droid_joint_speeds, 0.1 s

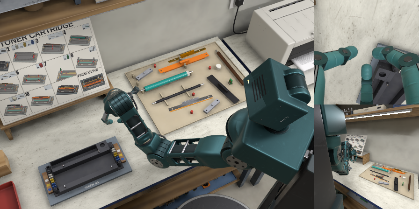R joints -7 41 111 -36 -112 -150, 565 -4 109, 15 -1 -99, -68 73 -12, 26, tips 0 -25 152, 17 10 153, -17 10 152. Torso joints 496. Base. Camera 36 581 1252, 30 -51 -80, -85 -53 3

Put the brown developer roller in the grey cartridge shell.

[0.57, -0.08, 0.24, 0.10, 0.00, -0.22, 0.82, 0.000, 0.000, 0.000, 0.000, 0.000, 0.000, 0.000, 0.000, 0.000, 0.000, 0.000, 0.000, 0.00]
